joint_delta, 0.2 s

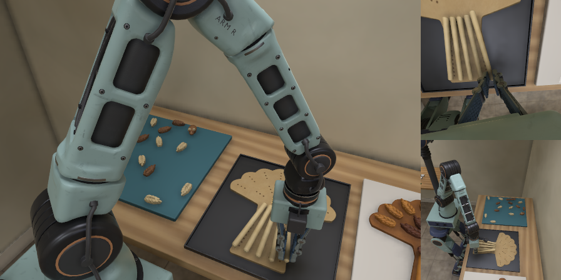R joints 34 23 -13 127 10 30 -66, 298 -269 53, 1 -1 -100, 20 -98 1, 12. Torso joints 385. Base. Camera -148 -301 674, 72 35 -60, 43 -90 -1

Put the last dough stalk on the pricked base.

R507520509504510475492499
